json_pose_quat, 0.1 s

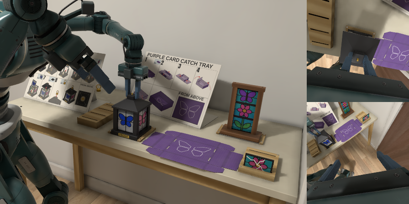R 318 -373 1166, 56 31 -77, 48 -87 -1, 110. L 450 100 966, 0 1 -100, 81 -59 -1, 31. Base. Camera 337 -1016 1352, 16 92 -35, 99 -16 5
{"right": {"position": [0.318, -0.373, 1.166], "rotation": [0.088, -0.911, -0.234, -0.328], "gripper": 0.110}, "left": {"position": [0.450, 0.100, 0.966], "rotation": [0.004, -0.891, -0.455, -0.001], "gripper": 0.031}, "base": [0.000, 0.000, 0.000]}

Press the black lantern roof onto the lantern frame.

{"left": {"position": [0.450, 0.100, 0.959], "rotation": [0.005, -0.890, -0.455, -0.002], "gripper": 0.000}}
